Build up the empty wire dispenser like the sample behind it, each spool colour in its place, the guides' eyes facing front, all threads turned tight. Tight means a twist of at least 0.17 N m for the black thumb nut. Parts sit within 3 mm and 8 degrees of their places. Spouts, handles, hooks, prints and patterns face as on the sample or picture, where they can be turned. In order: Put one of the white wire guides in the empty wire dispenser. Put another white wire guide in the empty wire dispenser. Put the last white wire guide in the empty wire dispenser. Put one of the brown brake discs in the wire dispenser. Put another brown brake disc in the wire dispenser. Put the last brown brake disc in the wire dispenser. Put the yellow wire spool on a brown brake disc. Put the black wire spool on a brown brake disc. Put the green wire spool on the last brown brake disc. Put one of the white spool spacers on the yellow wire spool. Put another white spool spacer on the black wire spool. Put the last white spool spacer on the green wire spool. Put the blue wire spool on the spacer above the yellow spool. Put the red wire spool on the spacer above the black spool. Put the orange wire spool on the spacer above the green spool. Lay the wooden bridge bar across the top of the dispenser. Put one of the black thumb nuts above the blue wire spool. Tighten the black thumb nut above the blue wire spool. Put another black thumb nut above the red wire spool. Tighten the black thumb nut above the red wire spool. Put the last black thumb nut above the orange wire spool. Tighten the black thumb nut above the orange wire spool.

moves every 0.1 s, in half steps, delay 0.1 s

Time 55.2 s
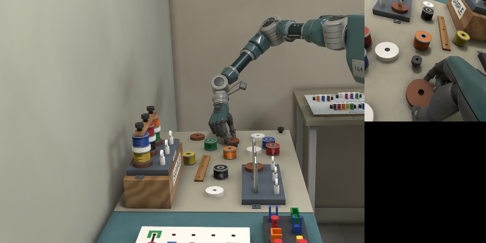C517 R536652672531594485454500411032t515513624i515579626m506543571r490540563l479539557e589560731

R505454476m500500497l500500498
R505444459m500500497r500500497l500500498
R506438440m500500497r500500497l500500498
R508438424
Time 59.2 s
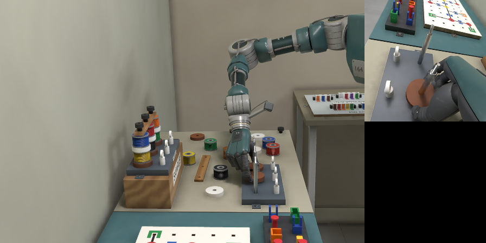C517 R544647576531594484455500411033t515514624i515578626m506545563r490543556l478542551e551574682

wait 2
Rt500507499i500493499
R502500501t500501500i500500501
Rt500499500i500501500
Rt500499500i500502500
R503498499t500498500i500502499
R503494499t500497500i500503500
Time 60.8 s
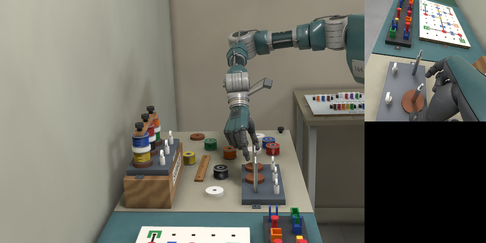C517 R543626578531594484454500411048t515503624i515590625m506543574r490541562l478540557e551564687

R474462584500506500500r500500502l501500501
R470488598502506501500r500500502
R468510604503506499500l500500501
R467520601500506500500r500499501l500499501
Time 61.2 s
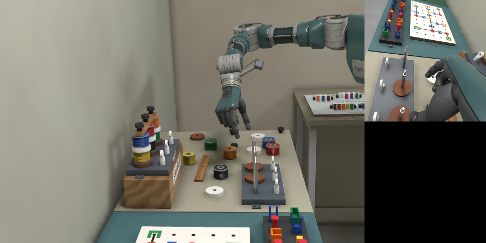C517 R537617595530594483451500413048t515503624i515590625m506543574r490541565l479540559e559561702

R467526601500506500500e549498562
R466526603500506500500
R466524603500506500500
R466524603502508501500
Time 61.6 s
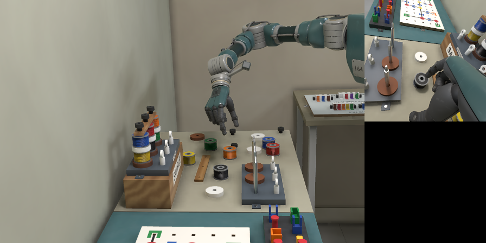C517 R530622617529594481447500415048t515503624i515590625m506543574r490540566l479539560e569561715

R467524601502508501500
R467524601500506500500
R467526601500506500500
R467526601502506501500
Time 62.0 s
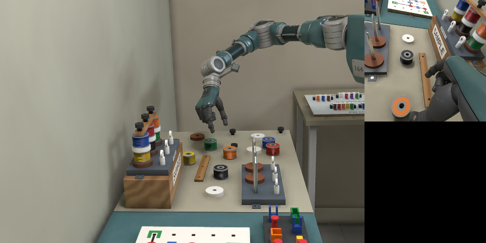C517 R522628639528594480442500418048t515503624i515590625m506543574r490540566l479539560e578561723

R469528602502506501500
R469528602500506500500
R467528601500508500500
R468530599502508501500
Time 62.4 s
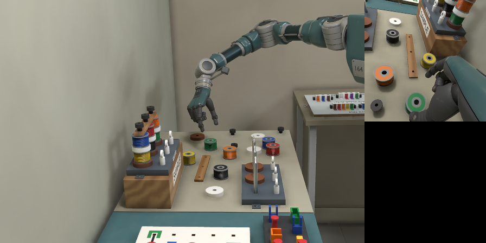C517 R514634661527594479438500421048t515503624i515590625m506543574r490540566l479539560e583561727

R469532595502506501500
R471534590502506501500e481510488
R475534574
R482532557501504503500
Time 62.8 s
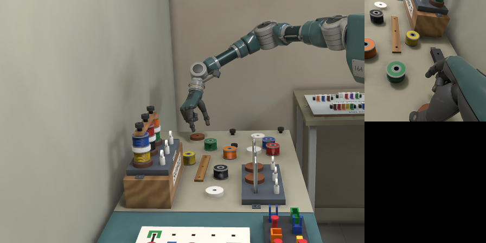C517 R507641682526594478435500424048t515503624i515590625m506543574r490540566l479539560e582563726

R491532533
R499528513
R503516499500500500500
hold
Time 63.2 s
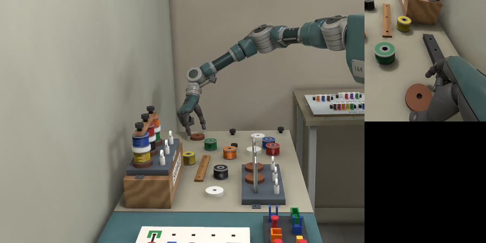C517 R504648690525594477433500426048t515503624i515590625m506543574r490540566l479539560e579566724

R503498499
hold
R503500499t500504500i500497500
R502508501t500506500i500495500
R502516501i500495500
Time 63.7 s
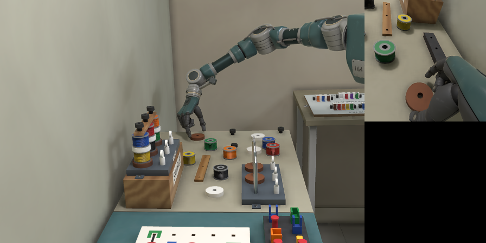C517 R504649690525594477433500426046t515505624i515589625m506543574r490540566l479539560e578566723

R502516501t500505500i500495500
R503512499t500505500i500495500
R503506499i500495500
Rt500504500i500495500
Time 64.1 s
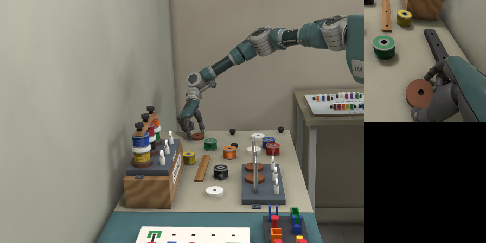C517 R504653691525594477433500426036t515511624i515582625m506543574r490540566l479539560e577568722

Rt500503500i500495500
Rt500504500i500495500
Rt500502500i500497500
Rt500507499i501493499m500500498r500500498l500501498
R503496497t500512499i501488499m500500497r500500497l501500497
R504484495t500513499m500500497l501501497
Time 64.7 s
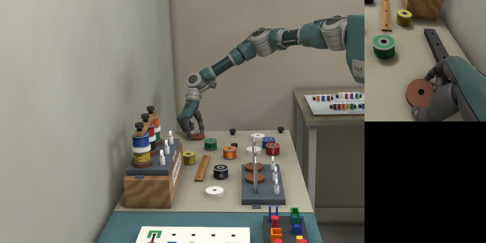C517 R504653691525594477433500426032t515513624i515579625m506543574r490540566l478539559e577568722

R506468490t501514498i501486498m500500497r500500497l501501497
R512460468500498500500t501514498m500500497r500500497
R518460443m500500497l500500498
R524460421500496500500m500500497r500500497l500500498
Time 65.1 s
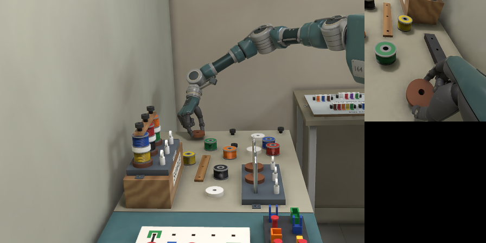C517 R505648688525594477434500425031t515514624i515578625m506543570r490540562l479540555e579565724

R527460408500494500500
R528460399500494500500m500500497r500501497l500501498
R529462398500494500500
R531464398500494500500e488490493
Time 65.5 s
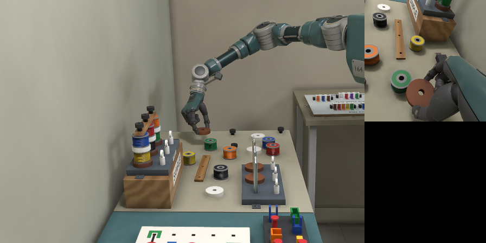C517 R510640669526594479436500423031t515514624i515578625m506543566r490540559l479540553e581563726

R532466396498494499500m500501498r500501499l500501498
R530466396
R530468396500496500500
R530466396500494500500m500501499r499501499
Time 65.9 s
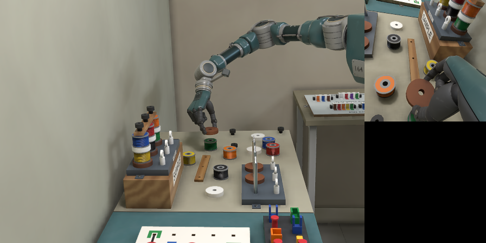C517 R516633647527594479439500421031t515514624i515578625m506544564r490541557l478542551e578561724

R530468396500494500500
R532470396500494500500
R532470396499494502500e458496458
R533470395497494501500e456490453
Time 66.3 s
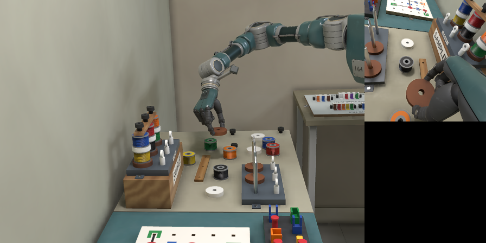C517 R522626625528594481443500418032t515514624i515578625m506545563r490542556l478542551e571562717

R533470395498494499500
R530472396500494500500
R530472396
R533474395500496500500
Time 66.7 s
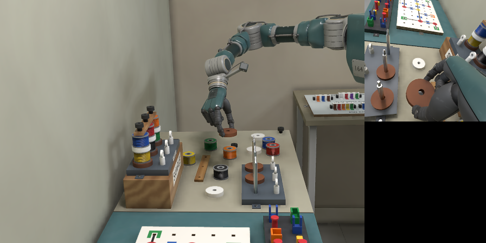C517 R528620603529594482447500415032t515514624i515578625m506545563r490542556l478542551e561560706

R533476395500494500500e458488426
R531480394499494502500e461486418
R531482394499494502500e466492416
R532486396498494499500e471496414
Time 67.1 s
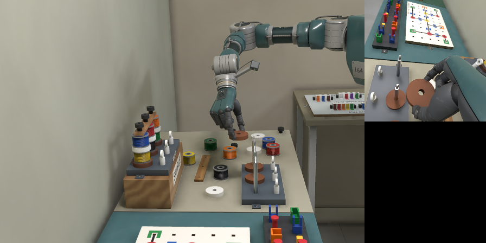C517 R534616581529594483450500413032t515514624i515578625m506545563r490542556l478542551e552558689

R530496402500494500500
R526506416
R522514433499498502500
R513520460
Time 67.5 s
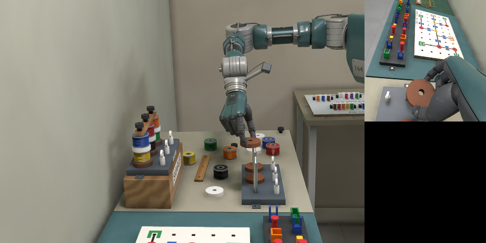C517 R540615560530594484454500411032t515514624i515578625m506545563r490542556l478542551e547557671

R508522480498498499500
R505516493
hold
hold
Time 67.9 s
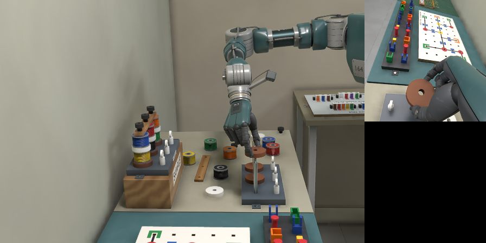C517 R541619554531594484455499411032t515514624i515578625m506545563r490542556l478542551e546560665

hold
R502506501
R502514501501500498500
R502520501
R503522499
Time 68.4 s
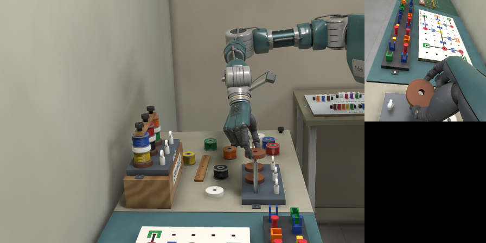C517 R541620555531594484455500411032t515514624i515578625m506545563r490542556l478542551e546561665

R503524499e500504496
R503526499e501508498
R503530499e501518496
R503540499e502524494
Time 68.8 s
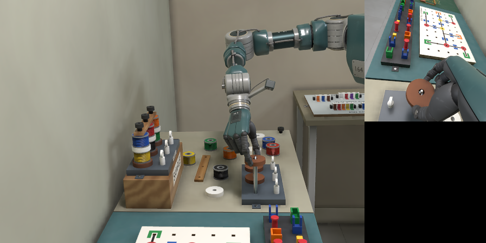C517 R541626555532594484455500411032t515514624i515578625m506545563r490542556l478542551e546563664

R503558499e503530493
R503568499e504536489
R503570499e505538487
R503564499
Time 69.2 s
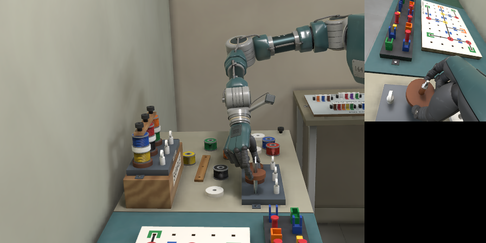C517 R541637555532594484455500411032t515514624i515577625m506545563r490542556l478542551e547569663

R503550499
R502532501
R502514501
hold
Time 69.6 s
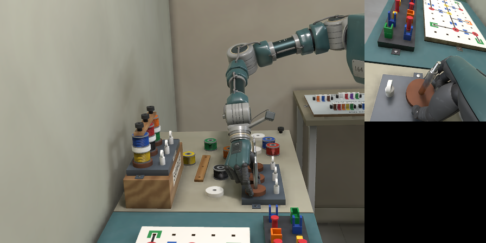C517 R541648555532593484455500411032t515514624i515577625m506545563r490542556l478542551e548575661

R503502499
hold
Rt500511499i501490499r500501500
R503500499t500504500i500497500
Rt500499500i500501500r500499500
Rt500499500i500501500r500499500
Rt500498500i500502500
R503498499t500498500i500502500
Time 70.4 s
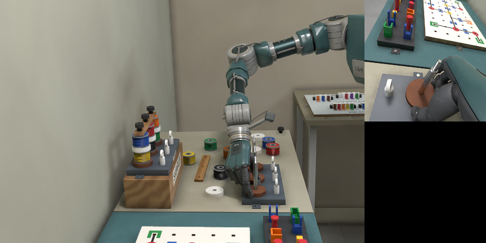C517 R541648554532594484455500411035t516512624i515579625m506545563r490542556l478542551e548575661

R503494499t500495500i500506500m500499502r500500501l500499501
R504480500t499492500i500508500m500499505r500498503l501497503
R504464501t499496500i500506500m500500506r500499506l500499504
R502444501m500500506l500499503
R502428501m500500506r500500503l500500505e494462510
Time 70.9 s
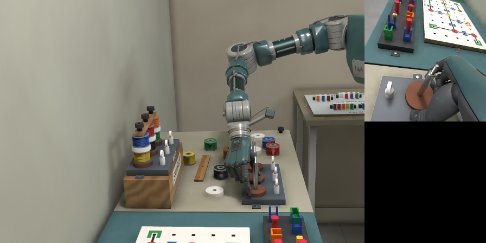C517 R541645555531594484455500411045t515505624i515587626m506544567r490540559l478540553e547573662

R498412510500504500500m500499505r500500502e494450521
R489404522500508500500r500500502l501500504e497446535
R477410543500512500500r500500502e502452550
R466426560500518500500r500500502
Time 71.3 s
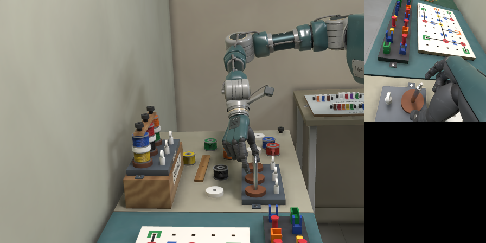C517 R539627557531594483452500412044t515506624i515587625m506544573r490540563l478539558e546563667

R455450577502524501500r500500502
R449470587502526501500
R447482593500528500500e523486578
R446486595500528500500
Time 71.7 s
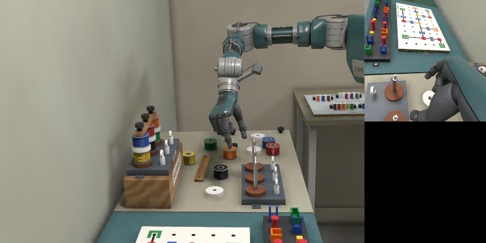C517 R530616572527594478438500421044t515506624i515587625m506543574r490540566l479540559e549557682

R447486593500528500500
R445486590502528501500
R445486592502528501500
R445486592502528501500e534490552
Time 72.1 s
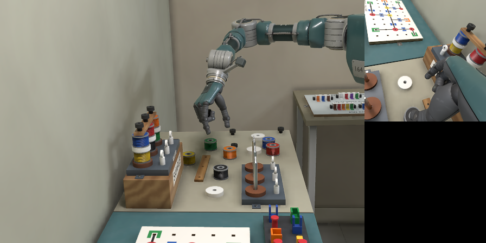C517 R517613593522594473423500436044t515506624i515587625m506543574r490540566l479540559e556556697

R447486593500528500500
R447488591500528500500
R449502587502528501500
R454522579502526501500
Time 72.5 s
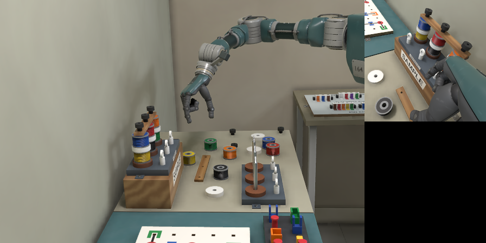C517 R505610612516594469412500453044t515506624i515587625m506543574r490540566l479540559e563555708

R463552561500520500500
R474578544500514500500
R486594525502508501500e496522494
R493598512502504501500e489522485
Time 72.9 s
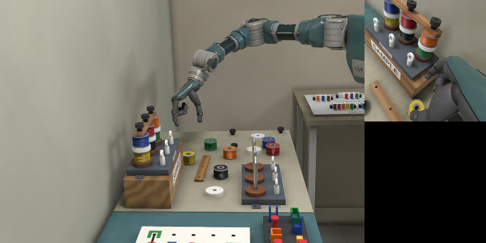C517 R496620626511594468406500467044t515506624i515587625m506543574r490540566l479540559e566558712

R499586502e488524482
R502570501e491522486
R504550500
R504534500
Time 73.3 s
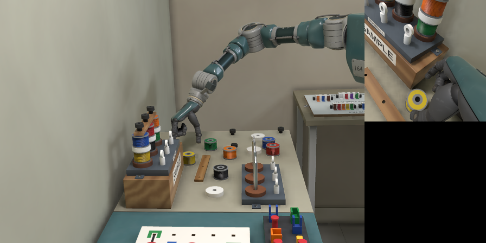C517 R495639628511594468405501469044t515506624i515587625m506543574r490540566l479540559e564563709

R503518497
R503504497
hold
hold
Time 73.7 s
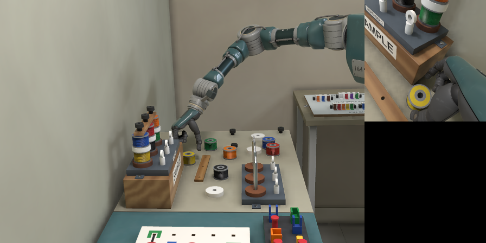C517 R495644628511594468405500469044t515506624i515587625m506543574r490540566l479540559e563564708

R504510501t500503500i500498500
R504522501t500505500i500495500
R504526501
R503520499t500504500i500495500
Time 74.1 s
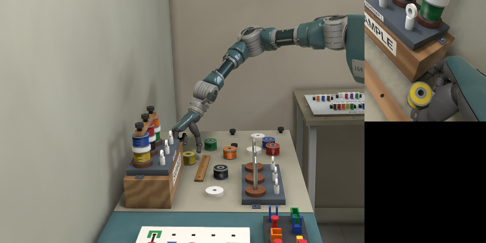C517 R495647629511594468405500469039t515509624i515584625m506543574r490540566l479540559e563565708

Rt500504500i500495500
R503502499t500504500i500495500
Rt500504500i500495500
Rt500504500i500495500
